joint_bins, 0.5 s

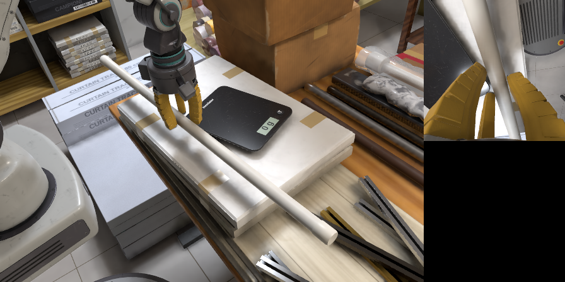R joints -2 36 122 21 -86, 416 12 154, 0 0 -100, -100 4 0, 36. Torso joints 515. Camera 104 -540 664, 41 61 -68, 75 -65 -13

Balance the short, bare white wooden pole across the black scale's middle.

135 158 49 177 145 59 128
